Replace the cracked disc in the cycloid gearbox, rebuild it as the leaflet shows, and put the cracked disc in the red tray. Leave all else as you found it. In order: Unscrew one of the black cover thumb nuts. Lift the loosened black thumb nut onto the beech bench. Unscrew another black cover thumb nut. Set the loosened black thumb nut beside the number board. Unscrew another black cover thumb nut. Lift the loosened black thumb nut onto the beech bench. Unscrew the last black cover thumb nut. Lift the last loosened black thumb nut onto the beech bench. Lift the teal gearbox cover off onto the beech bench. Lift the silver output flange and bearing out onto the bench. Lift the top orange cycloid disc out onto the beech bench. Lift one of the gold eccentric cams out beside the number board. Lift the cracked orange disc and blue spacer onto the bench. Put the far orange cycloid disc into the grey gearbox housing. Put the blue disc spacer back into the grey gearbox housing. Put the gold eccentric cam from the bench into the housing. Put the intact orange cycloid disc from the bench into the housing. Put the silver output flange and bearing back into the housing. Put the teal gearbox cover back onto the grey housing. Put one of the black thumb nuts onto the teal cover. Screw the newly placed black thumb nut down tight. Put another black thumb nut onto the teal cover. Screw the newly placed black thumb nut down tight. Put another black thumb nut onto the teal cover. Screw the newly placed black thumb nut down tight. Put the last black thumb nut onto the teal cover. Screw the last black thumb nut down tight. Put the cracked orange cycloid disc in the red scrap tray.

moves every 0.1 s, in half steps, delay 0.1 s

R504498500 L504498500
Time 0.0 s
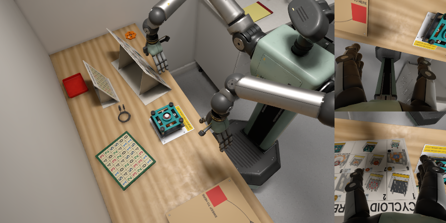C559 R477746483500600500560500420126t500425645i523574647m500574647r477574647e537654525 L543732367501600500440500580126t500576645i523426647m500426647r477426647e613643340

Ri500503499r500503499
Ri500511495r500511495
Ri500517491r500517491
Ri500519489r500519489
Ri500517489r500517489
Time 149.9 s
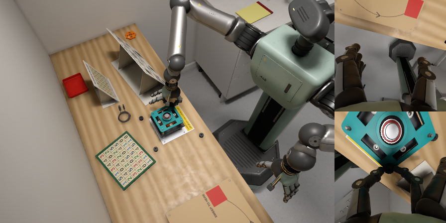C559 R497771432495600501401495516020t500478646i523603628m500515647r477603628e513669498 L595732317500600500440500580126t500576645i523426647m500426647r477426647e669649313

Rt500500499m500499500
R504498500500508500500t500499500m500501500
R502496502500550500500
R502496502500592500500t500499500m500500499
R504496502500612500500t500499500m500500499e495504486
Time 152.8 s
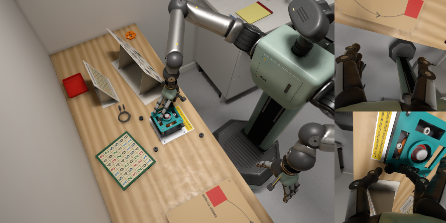C559 R497771431496600497427495432036t500472645i523603628m500526647r477603628e511679503 L595732317500600500440500580126t500576645i523426647m500426647r477426647e669650313

R502500500500526500500
hold
hold
Rt500506500m500492500
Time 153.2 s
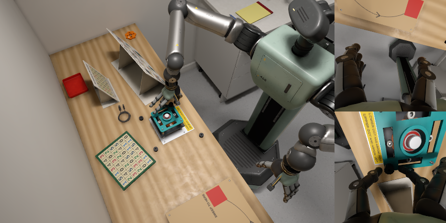C559 R497771431495600498410495457036t500472645i523603628m500526647r477603628e511679502 L595732317500600500440500580126t500576645i523426647m500426647r477426647e669650313

Rm500488500
R502498502t500506500m500488500
hold
Rt500503500m500494500
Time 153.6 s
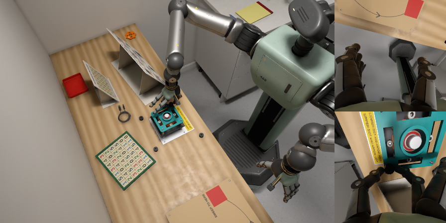C559 R497771431495600498410495457022t500477645i523603628m500517647r477603628e511679502 L595732317500600500440500580126t500576645i523426647m500426647r477426647e669650313

Rt500504500m500492499
Rt500505499m500489497
Rt500506498m500486495
Rt500507498m500484494
Rt500508497m500483493
Rt500509496
hold
R504498502500492500500
R504498500500452500500
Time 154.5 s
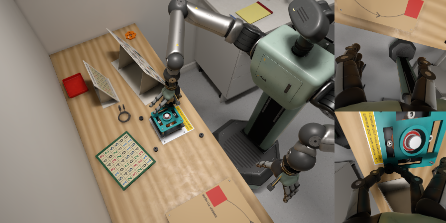C559 R497771431495600498410495457019t500478645i523603628m500515648r477603628e511679502 L595732317500600500440500580126t500576645i523426647m500426647r477426647e669650313

R504498500500408500500e502496500
R504498500500388500500
R504498500500382500500e502492500
R504498502500380500500
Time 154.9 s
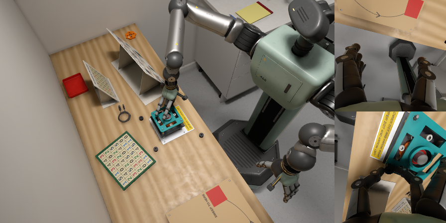C559 R497771431497600496456495410019t500478645i523603628m500515648r477603628e511679503 L595732317500600500440500580126t500576645i523426647m500426647r477426647e669650313

R504498500500382500500e501490494
R504498502500384500500
R504498502500384500500e499488486
R504498502500382500500
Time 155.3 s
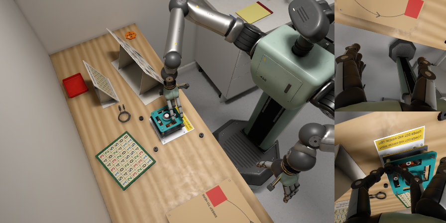C559 R498771431502600495540495408019t500478645i523603628m500515648r477603628e512677503 L595732317500600500440500580126t500576645i523426647m500426647r477426647e669649313

R504498502500382500500e500482480
R504498502500384500500
R504498504500380502500
R504498504500384502500e500480476
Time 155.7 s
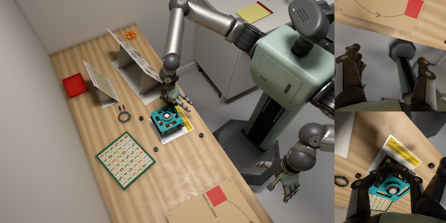C559 R498771431505600499596495472019t500477645i523603628m500514647r477603628e512674500 L595732317500600500440500580126t500576645i523426647m500426647r477426647e669650313

R502498502500382500500
R502498502500382500500t500502500m500499499
R502498502500384502500t500504501m500498499e497498486
R502498502500382502500t500505501m500497498
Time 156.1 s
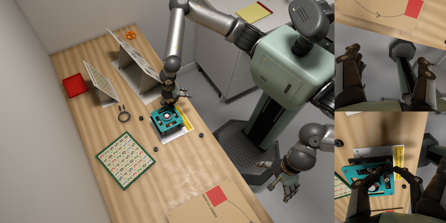C559 R498771432504600503583494556021t500477645i523603628m500515647r477603628e512671496 L595732317500600500440500580126t500576645i523426647m500426647r477426647e669649313

R502498502500382500500t500508500m500494497
R502498502500382500500t500509498m500492496
R502500502500382500500t500510497m500490496e498502496
R502500502500384500500
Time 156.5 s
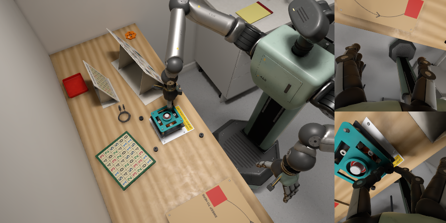C559 R498771432500600506510494599020t500478646i523603628m500516647r477603628e512669495 L595732317500600500440500580126t500576645i523426647m500426647r477426647e669650313

R500498502500382500500
R500498502500384500500t500500498m500494499
R502498502500384500500t500500497m500492499e499508508
R500498502500386500500t500500496m500489498
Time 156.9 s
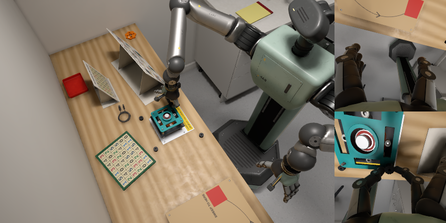C559 R497771432496600504430494571021t500478645i523603628m500516647r477603628e512669495 L595732317500600500440500580126t500576645i523426647m500426647r477426647e669650313

R500498500500390500500t500502497m500486497
R502498498500432500500t500504498m500484495
R504498498498474500500t500507500m500484494
hold
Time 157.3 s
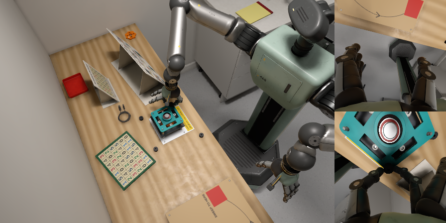C559 R497771432495600502402494517020t500476643i523603628m500514648r477603628e513670498 L595732317500600500440500580126t500576645i523426647m500426647r477426647e669650313

hold
Rt500502501m500499499
R504498498500510500500t500501500
R504498500500550500500t500499499m500499500
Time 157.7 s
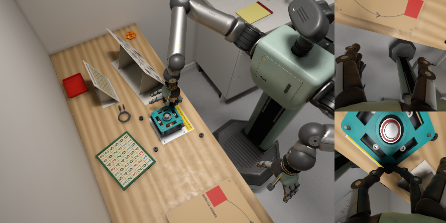C559 R497770432495600501402495517021t500477645i523603628m500515648r477603628e513670498 L595732317500600500440500580126t500576645i523426647m500426647r477426647e669650313

R504496500500592500500m500499500e495502486
R504496502500612500500t500498499m500499500
R504494502500618500500m500500499
R504494502500616500500t500496500m500501499e495506491
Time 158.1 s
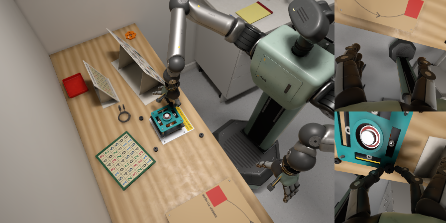C559 R497770432496600504433494574024t500475644i523603628m500517649r477603628e512671497 L595732317500600500440500580126t500576645i523426647m500426647r477426647e669650313

R504496502500618500500t500493500m500507498
R504498502500616500500t500492500m500510498
R502498502500616500500t500495501m500509499
R502498500500618500500m500505500e496510498
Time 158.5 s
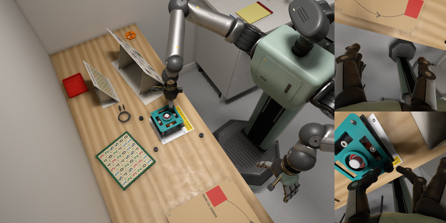C559 R498769432500600505514495599036t500469644i523603628m500523647r477603628e511673497 L595732317500600500440500580126t500576645i523426647m500426647r477426647e669650313

R504498500500618500500t500500501
R504498500500618500500t500502500
R504500500500616500500t500503500e497514508
R502500498500614500500t500503500
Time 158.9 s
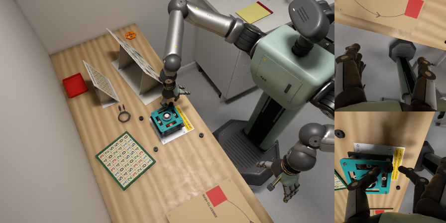C559 R498769432504600503585495552040t500469645i523603628m500526647r477603628e510676498 L595732317500600500440500580126t500576645i523426647m500426647r477426647e669650313

R502498498500616500500t500503500
R500498500500616500500e501510510
R500498500500618500500t500502500e505494509
R502498500500616500500
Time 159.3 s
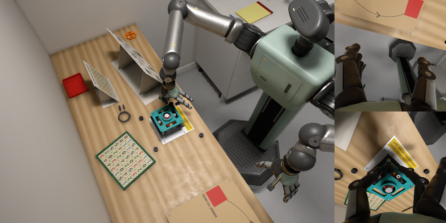C559 R498770432504600499595496469037t500471645i523603628m500526647r477603628e510679501 L595732317500600500440500580126t500576645i523426647m500426647r477426647e669650313

R502498498500618500500e501504510
R500498500498618500500
R500498500500616500500
R500500500500618500500e498508502
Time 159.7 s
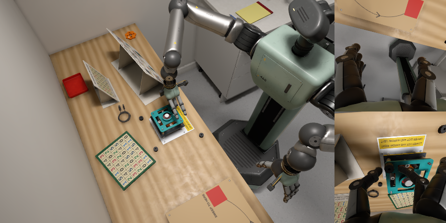C559 R498769431501600496537495407037t500472645i523603628m500526647r477603628e511680504 L595732317500600500440500580126t500576645i523426647m500426647r477426647e669650313

R500500500500618500500e500496498
R500500502500616500500e502484496
R502500502500614500500
R502502502500618500500
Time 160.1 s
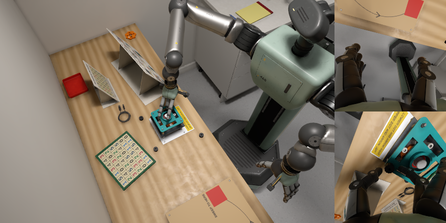C559 R497770431497600496453495412036t500472645i523603628m500526647r477603628e511679504 L595732317500600500440500580126t500576645i523426647m500426647r477426647e669650313

R502504502500610500500e495504489
R500502502500568500500
R502500500500526500500
hold
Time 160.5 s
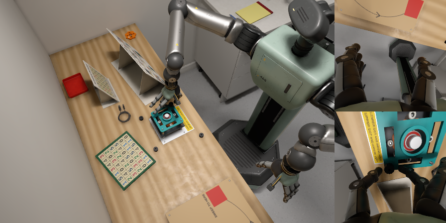C559 R497771431495600499410495457036t500472645i523603628m500526647r477603628e511680502 L595732317500600500440500580126t500576645i523426647m500426647r477426647e669650313

hold
Rt500506500m500492500
Rm500487500
Rt500506500
hold
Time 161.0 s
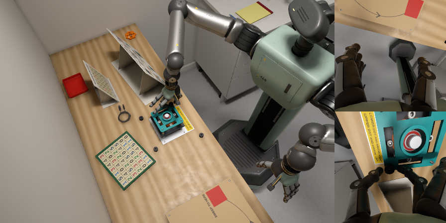C559 R497771431495600499410495457028t500476645i523603628m500521647r477603628e511680502 L595732317500600500440500580126t500576645i523426647m500426647r477426647e669650313

Rm500493499
Rt500504499m500490497
Rt500505499m500487496
Rt500506498m500484495
Rt500508498m500482494
Rt500509497m500481492
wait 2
R504498500500452500500
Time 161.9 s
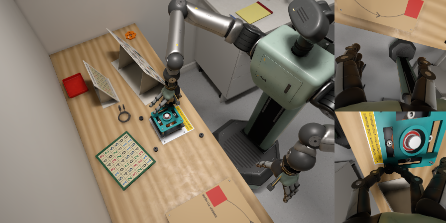C559 R497771431495600499410495457020t500478645i523603628m500515648r477603628e511680502 L595732317500600500440500580126t500576645i523426647m500426647r477426647e669650313

R504498500500402500500e501498506
R504498500498384500500
R504498500500382500500e502492500
R504498500500384502500
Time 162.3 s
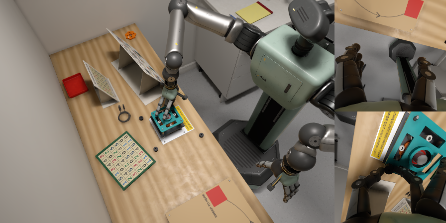C559 R497771431498600496457495410019t500478645i523603628m500515647r477603628e511680504 L595732317500600500440500580126t500576645i523426647m500426647r477426647e669649313

R504498502500384500500e501492494
R504498502500382500500
R504498502500382500500e499486488
R504498502500384500500
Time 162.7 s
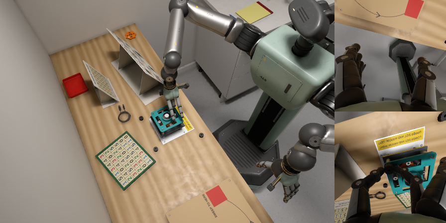C559 R498771431502600496541495409019t500478645i523603628m500514647r477603628e511678503 L595732317500600500440500580126t500576645i523426647m500426647r477426647e669650313

R504498502500384500500t500502499m500497498
R504498502500382500500t500503499m500496498e500482480
R502498504500382502500t500505499m500495497
R502498502500382502500t500507498m500493496
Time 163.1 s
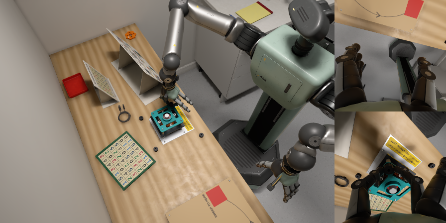C559 R498771431505600499596495472021t500477645i523603628m500515647r477603628e511675500 L595732317500600500440500580126t500576645i523426647m500426647r477426647e669650313

R502498502500382500500t500509498m500491496e500480476
R502498502500382500500t500510498m500488496
R502498502500384500500e504476480
R502498502500384500500e499494486
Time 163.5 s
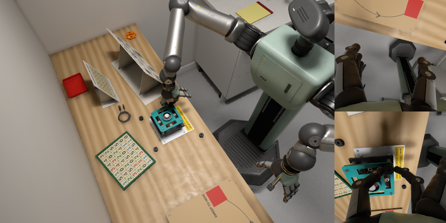C559 R498771432504600503582495557020t500478645i523603628m500516647r477603628e512671497 L595732317500600500440500580126t500576645i523426647m500426647r477426647e669649313

R502498502500384500500t500501500m500497500
R502498502500384500500t500501499m500494499
R502498502500384500500t500501498m500491498
R502498502500386500500t500503497m500489497e498502500
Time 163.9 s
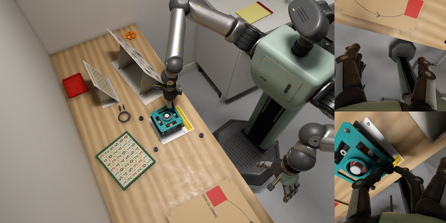C559 R498770432500600506510494599021t500477646i523603628m500516648r477603628e512669494 L595732317500600500440500580126t500576645i523426647m500426647r477426647e669650313

R500498500500382502500t500505497m500487496
R500498500498384500500t500507497m500486495
R500498498500382500500
R500498498500382500500e497514510
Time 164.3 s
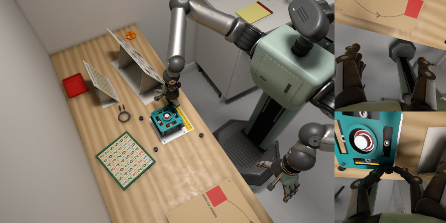C559 R497770432496600504431494572019t500477644i523603628m500514647r477603628e512669496 L595732317500600500440500580126t500576645i523426647m500426647r477426647e669649313

R502498498500390500500t500502501m500498499
R502498498498430500500t500504502m500498498
Rt500505502m500496497
Rt500507502m500493496
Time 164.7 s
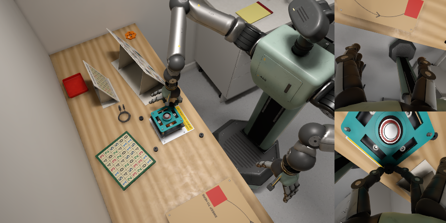C559 R497770432495600501402495517021t500477646i523603628m500516647r477603628e512671498 L595732317500600500440500580126t500576645i523426647m500426647r477426647e669650313

R502498500500500500500t500508500m500491496
Rt500508498m500488495
Rt500506497m500489496
Rt500502499m500496499
R500498500500508502500t500499500m500501500
R502498500500546502500
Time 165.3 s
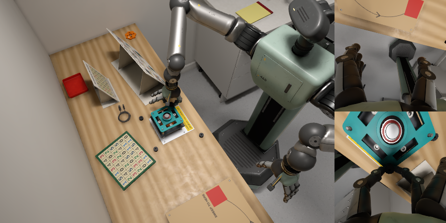C559 R497770432495600501401495516020t500479647i523603628m500516647r477603628e512671498 L595732317500600500440500580126t500576645i523426647m500426647r477426647e669650313

R502496502500588500500t500499500m500501500
R502494502500610500500t500499500m500501500e495502485
R502494502500610500500t500497500m500503500
R504496502500610500500t500493499m500506500
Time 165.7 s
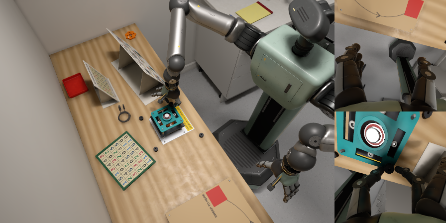C559 R497770432496600504425494566024t500477647i523603628m500518647r477603628e512672497 L595732317500600500440500580126t500576645i523426647m500426647r477426647e669649313

R504498504500612500500t500493498m500509499
R504498502500612500500t500496498m500506499e497508494
R504498500500610500500t500499499
R502498500500612500500t500501499m500501500
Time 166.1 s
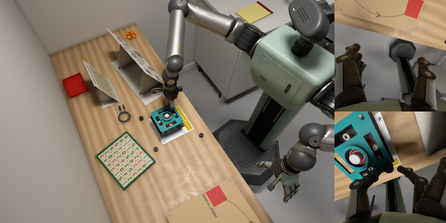C559 R498769432499600506498494600037t500471646i523603628m500525646r477603628e511674497 L595732317500600500440500580126t500576645i523426647m500426647r477426647e669650313

R502498500500612500500e496512504
R504500500500610500500
R504498500500610500500
R502498500500612500500e499510510
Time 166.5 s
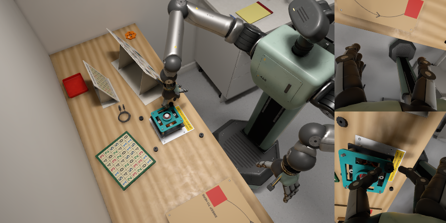C559 R498769432503600504572495569037t500472645i523603628m500526646r477603628e510676498 L595732317500600500440500580126t500576645i523426647m500426647r477426647e669649313

R502500500500612500500e503494506
R502498498500612500500
R502498500498610500500e503506512
R502498500498614500500
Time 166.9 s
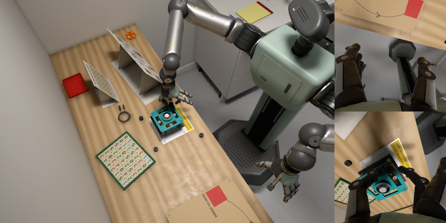C559 R498769431505600500600495493037t500472645i523603628m500526646r477603628e511677500 L595732317500600500440500580126t500576645i523426647m500426647r477426647e669650313

R502498500500612500500
R500500500500612500500e499510506
R500500500500612500500
R500498500500612500500
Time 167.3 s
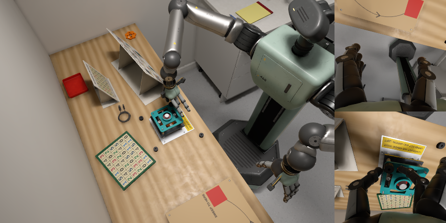C559 R498770431503600496561496421037t500472645i523603628m500526646r477603628e511680503 L595732317500600500440500580126t500576645i523426647m500426647r477426647e669650313

R500498500500612500500e500498500
R500500502498610500500e503488494
R500502502498612500500
R502504502498614500500e497504492
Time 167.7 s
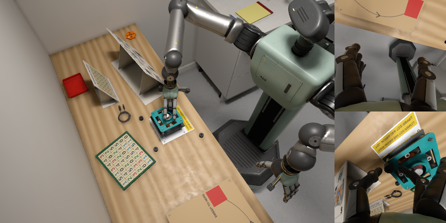C559 R497770431499600496483495402037t500472645i523603628m500526646r477603628e511680504 L595732317500600500440500580126t500576645i523426647m500426647r477426647e669650313

R502506502500606500500
R502502500500566500500
R502500500
hold
